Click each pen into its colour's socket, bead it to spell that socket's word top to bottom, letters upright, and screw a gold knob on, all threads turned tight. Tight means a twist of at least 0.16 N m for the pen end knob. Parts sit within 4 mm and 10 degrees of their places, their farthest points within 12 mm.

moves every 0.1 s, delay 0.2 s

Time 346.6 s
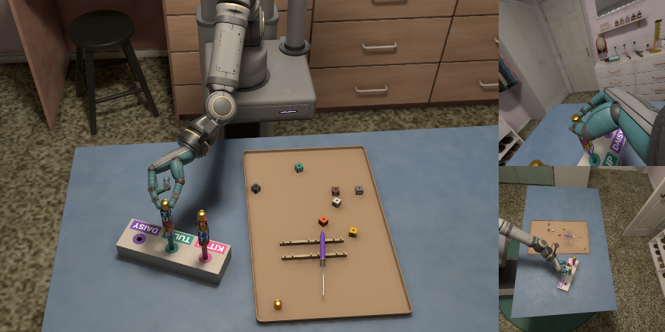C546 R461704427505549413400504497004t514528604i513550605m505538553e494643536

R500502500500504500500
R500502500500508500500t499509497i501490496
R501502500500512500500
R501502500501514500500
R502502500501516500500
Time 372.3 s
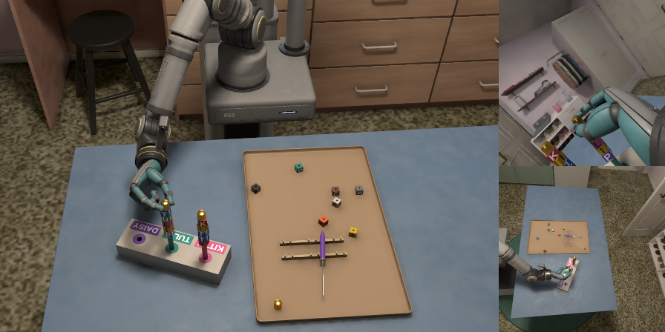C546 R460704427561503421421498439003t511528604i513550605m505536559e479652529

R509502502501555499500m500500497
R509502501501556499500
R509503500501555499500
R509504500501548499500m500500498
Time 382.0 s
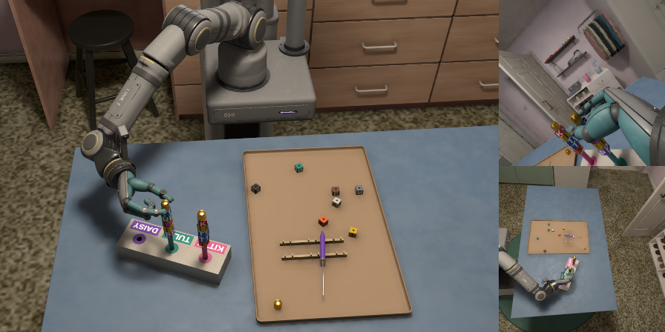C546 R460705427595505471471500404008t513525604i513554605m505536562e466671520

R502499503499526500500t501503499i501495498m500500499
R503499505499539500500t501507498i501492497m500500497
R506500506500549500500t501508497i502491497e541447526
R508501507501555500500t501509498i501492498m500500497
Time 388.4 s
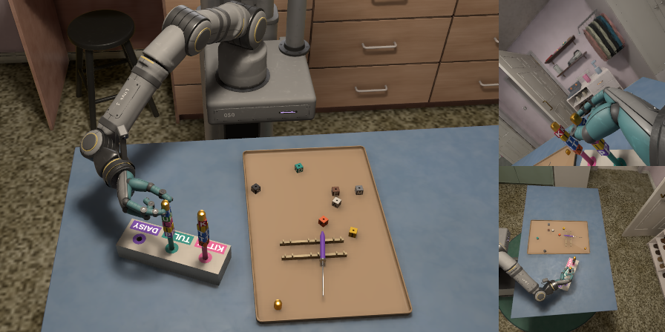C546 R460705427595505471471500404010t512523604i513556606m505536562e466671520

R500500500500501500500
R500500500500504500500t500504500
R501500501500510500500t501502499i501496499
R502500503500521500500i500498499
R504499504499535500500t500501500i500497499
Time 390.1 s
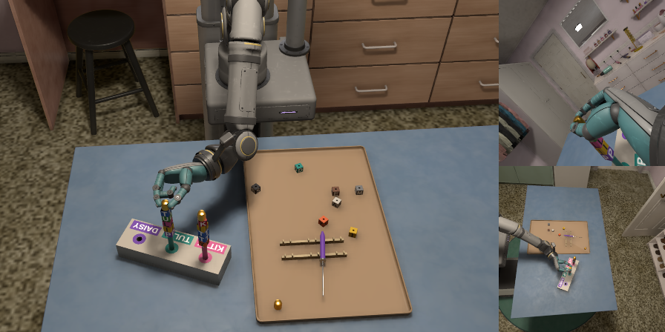C546 R461704427477504403403499523003t512528604i514550605m505537556e499654524

R501503501500503500500t501509498i501490497m500500498
R498502502500484500500t499504499i500495499m500501500
R496501502499468500500t499500500i499500500m500500501
R493501502499456500500t499499500i500501500
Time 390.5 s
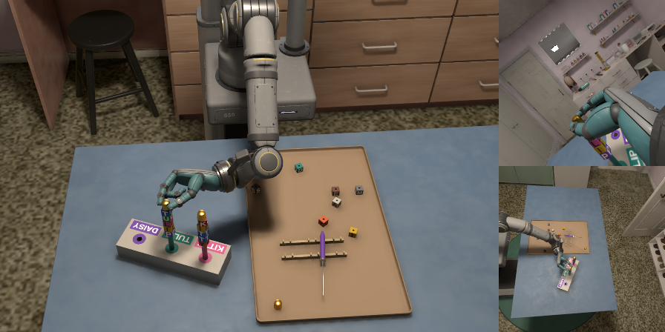C546 R461704427451506413413500549003t514528604i514551605m505537554e503661519

R492502502500449500500t499498500i500501500
R492504502501446499500t500498499i501501499
R492505502502446499500t500497499i500502499
R492505501503446499500t500498500i500503500m500500501
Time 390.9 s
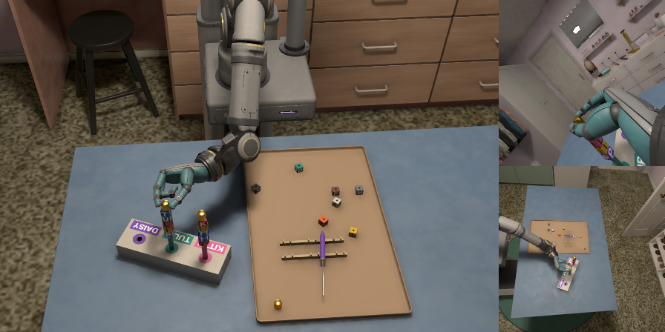C546 R461703427488503401401499512006t513526604i514553606m505537555e499652526

R492505499502445500500m500500502
R492504498502443500500t500499501i499501500m500500504
R492505497502441500500m500500505
R492505497502442500500t500502500i499497500m500500505
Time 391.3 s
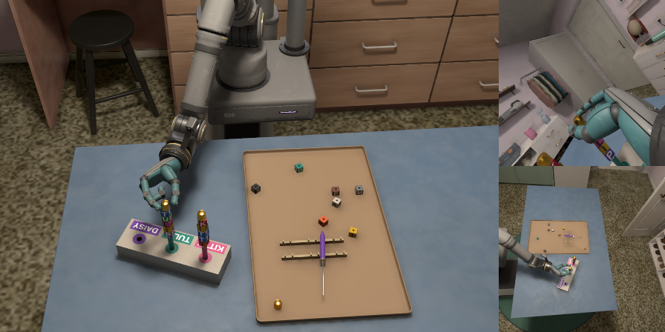C546 R461703427544504410410499456010t513524604i514555606m505537556e486650529

R493506498503451500500t500505500i500496500
R495506499503463501500i500495500
R498505501502484501500t500504499i500496499
R500503502501504500500t500507498i501494498m500500498
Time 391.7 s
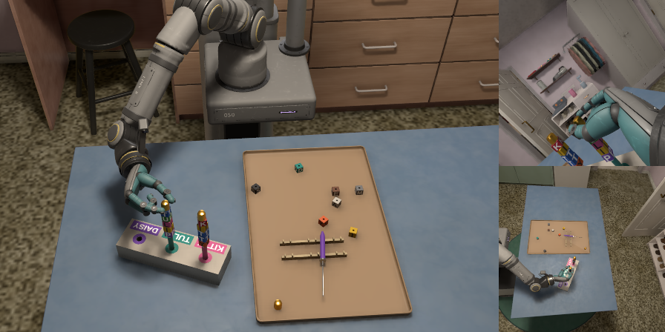C546 R460704426587504452452499412007t513525604i513554606m505536562e471662523

R502500504499526500500t500510497i501491497m500500497
R504499506499542500500t500509497
R506500507499552500500t501510497i502490497m500500497
R507501508501556500500e548457523
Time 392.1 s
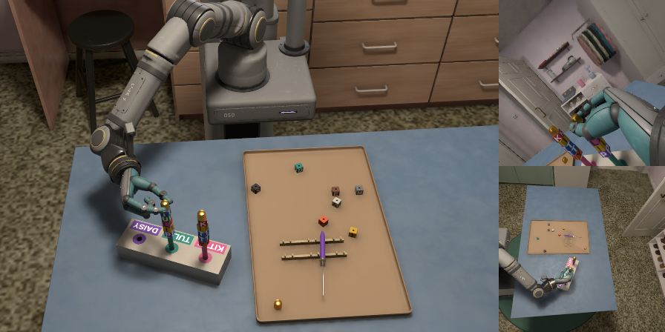C546 R460704427590505457457500410003t513528604i513551605m505537560e469664522

R507503507501555500500m500500497
R507503506502554499500t504510497i501491497
R508502504501554499500
R508502503501555499500m500500498
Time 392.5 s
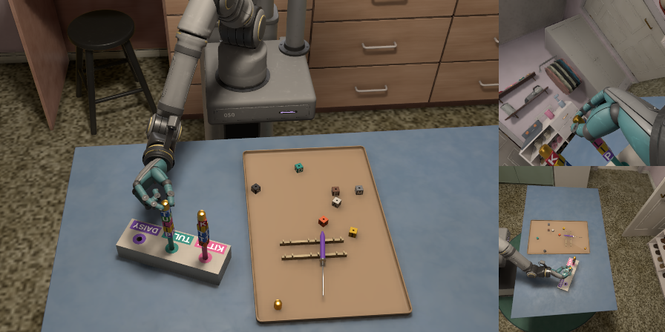C546 R460704427553504415415499447003t511529604i514551605m505537557e482651529

R509502502500556499500
R509502501500555499500
R509503500501551499500m500501498
R507503500501540499500
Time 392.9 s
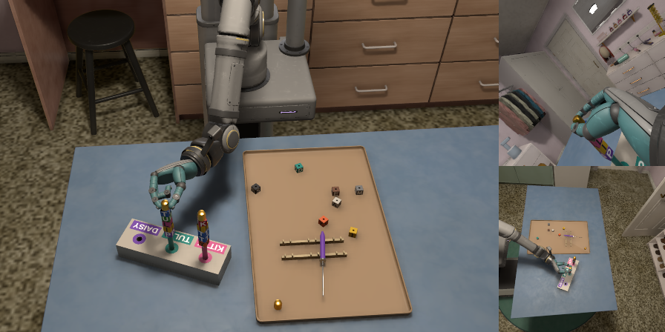C546 R460704427497504400400499503003t511529604i513551605m506537555e496651527

R505503501501526499500
R502502502500509499500
R499501502499492500500t502505499i501494498
R496500502499474500500t500501500i500499500
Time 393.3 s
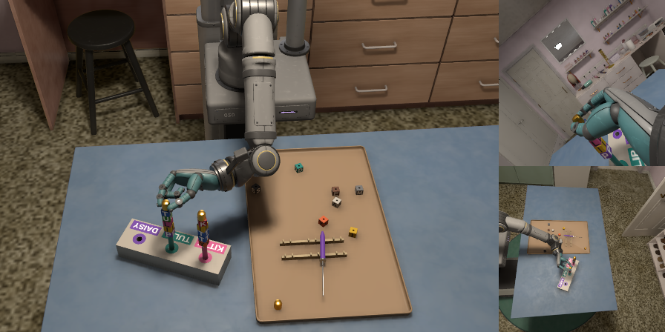C546 R461705427452505412412499548003t512529604i513551605m506538553e503661519

R494500503499460501500t499499500i500501500
R492501503500451500500t499499500i500501500
R492503503501447499500t500498500i500501500
R492505502502446499500t500498500i500502500
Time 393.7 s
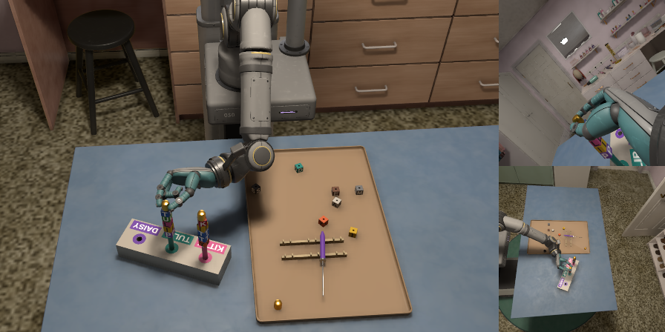C546 R461704427469504405405499531005t512528604i513553606m506538553e501656523

R492506501503446499500t500498500
R492506500503445500500t500498500m500499502
R492505498502443500500t501498500i500501500m500500505
R492505497502442500500t501498500m500500505
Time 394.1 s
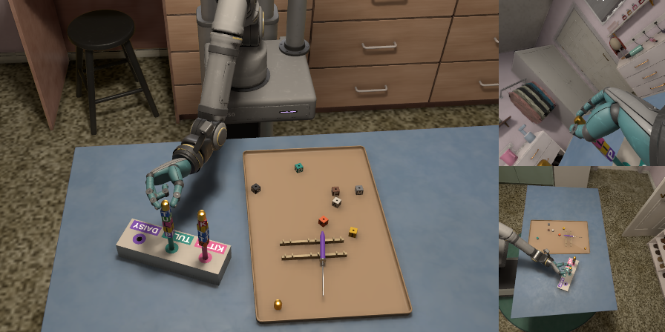C546 R461703427525503403403499475008t512525604i513555606m506538553e491649529

R492505497502441500500m500498504
R493506498503447500500m500499504
R494507499503457500500m500499503
R496506501503471500500
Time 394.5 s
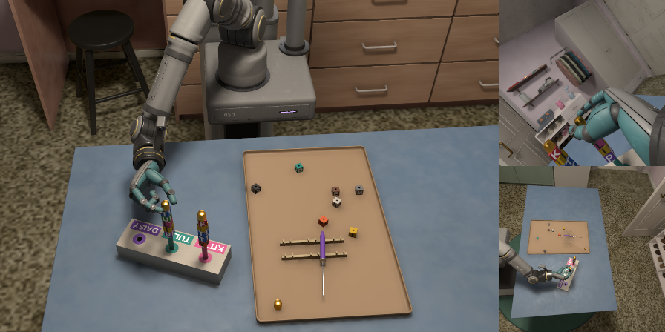C546 R461703426576504435435498424010t512523604i513556606m506537558e476656526

Rm500500502
hold
R500501500500498500500m500501501
hold
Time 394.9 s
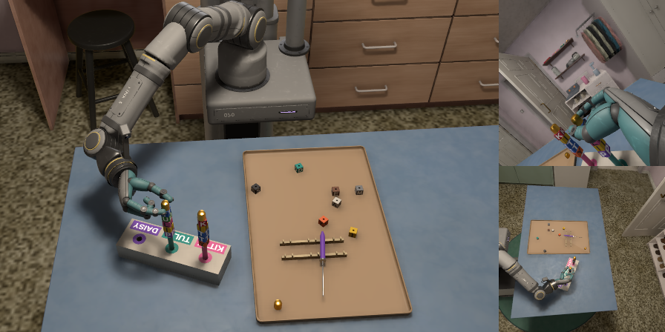C546 R460705427595505469469500405010t513523604i513556606m506536561e466670520

hold
hold
Rt500503501i500496500
R500501500500502500500t500504500i500495500
R500501501500507500500t500505500
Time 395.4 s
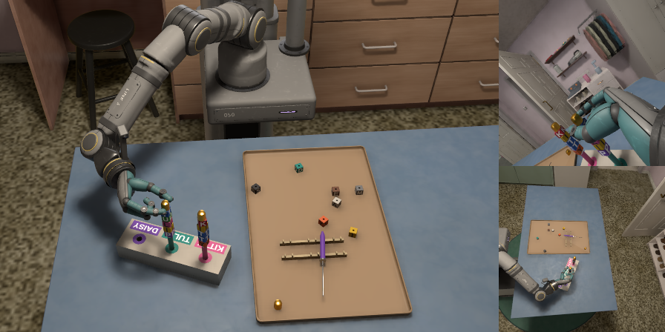C546 R460705427595505471471500404010t512523604i513556606m506537562e466670520

R501501502499516500500t500504499i500495499
R502500503499530500500t501507498i501492497m500500498
R504500505499543500500t501509497i502489496m500500497
R506500507500552500500
